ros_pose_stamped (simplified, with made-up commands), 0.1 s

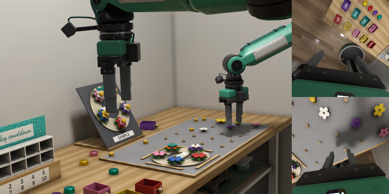R 249 -462 71, 0 0 -100, -66 -75 0, 43. L 467 362 310, 0 0 -100, 0 -100 0, 110. Base. Camera 236 1246 483, 19 -96 -18, -98 -19 -4
right_pose: {position: {x: 0.2486, y: -0.4620, z: 0.0714}, orientation: {x: -0.935, y: 0.355, z: -0.002, w: 0.002}}
right_gripper: {position: 0.0427}
left_pose: {position: {x: 0.4665, y: 0.3620, z: 0.3104}, orientation: {x: 1.000, y: 0.000, z: -0.001, w: 0.001}}
left_gripper: {position: 0.1100}
base: {forward: 0.0000, left: 0.0000, turn_left: 0.000}

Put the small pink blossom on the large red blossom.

right_pose: {position: {x: 0.2215, y: -0.5094, z: 0.0717}, orientation: {x: -0.924, y: 0.383, z: -0.002, w: 0.001}}
left_pose: {position: {x: 0.4667, y: 0.3619, z: 0.3104}, orientation: {x: 1.000, y: 0.000, z: -0.001, w: 0.000}}
base: {forward: 0.0000, left: 0.0001, turn_left: 0.000}
